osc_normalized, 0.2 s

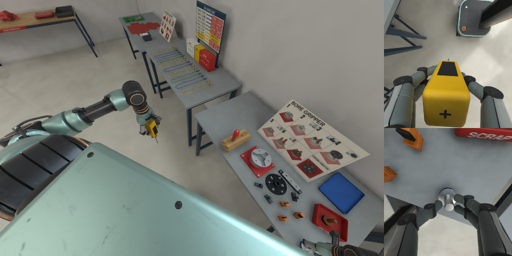R 228 -512 51, -1 -7 -100, -10 -99 8, 21, tips 0 -19 145, 12 19 147, -12 19 146. L 353 373 280, 0 0 -100, -100 0 0, 36, tips 0 26 145, 12 -27 147, -12 -27 146. Base. Camera 117 31 830, 50 24 -83, 43 -90 0

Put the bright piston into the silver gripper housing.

[0.000, 0.000, 0.000, 0.000, 0.000, 0.000, 0.78, 0.000, 0.016, 0.002, 0.000, -0.024, 0.001, 0.000, -0.012, 0.007, 0.000, 0.000, 0.000, 0.000, 0.000, 0.000, 0.67, 0.000, 0.000, 0.000, 0.000, 0.000, 0.000, 0.000, 0.000, 0.000, 0.000, 0.000, 0.000]
